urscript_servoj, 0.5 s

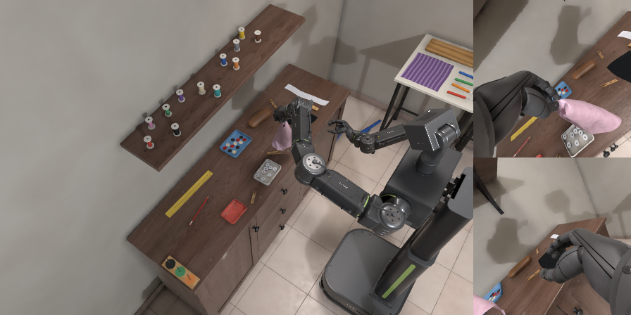R joints 7 54 -45 124 -39 -67 170, 501 -244 378, 88 39 -27, 41 -91 1, 29, tips 13 19 105, 20 61 105, 5 60 105, -8 34 56, -18 33 50. L joints 102 7 -99 66 73 -66 58, 650 -40 537, 0 0 -100, -99 11 0, 0, tips 14 -38 102, 20 -48 104, 5 -45 103, -9 -36 47, -18 -35 43. Torso joints 770. Base. Camera 82 909 1903, 38 -41 -83, -80 -60 -7
servoj([0.1159, 0.9368, -0.7933, 2.1618, -0.6753, -1.1643, 2.9619]) # right
rq_move(163) # right
set_thumb([0.013, 0.019, 0.105]) # right
set_index([0.020, 0.061, 0.105]) # right
set_middle([0.005, 0.060, 0.105]) # right
set_ring([-0.008, 0.034, 0.056]) # right
set_little([-0.018, 0.033, 0.050]) # right
servoj([1.7867, 0.1148, -1.7249, 1.1433, 1.2802, -1.1574, 1.0191]) # left
rq_move(255) # left
set_thumb([0.014, -0.038, 0.102]) # left
set_index([0.020, -0.048, 0.104]) # left
set_middle([0.005, -0.045, 0.103]) # left
set_ring([-0.009, -0.036, 0.047]) # left
set_little([-0.018, -0.035, 0.043]) # left
set_torso([0.770])
set_base([0.000, 0.000, 0.0000])

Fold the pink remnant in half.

servoj([0.0718, 0.6439, -0.7749, 2.1678, -0.8541, -1.2971, 2.6424]) # right
rq_move(129) # right
set_thumb([0.013, 0.013, 0.105]) # right
set_index([0.020, 0.065, 0.105]) # right
set_middle([0.005, 0.066, 0.105]) # right
set_ring([-0.009, 0.034, 0.056]) # right
servoj([1.8861, 0.1027, -1.8462, 1.2583, 1.2958, -1.3306, 1.4663]) # left
set_thumb([0.014, -0.045, 0.099]) # left
set_index([0.019, -0.042, 0.102]) # left
set_middle([0.005, -0.043, 0.102]) # left
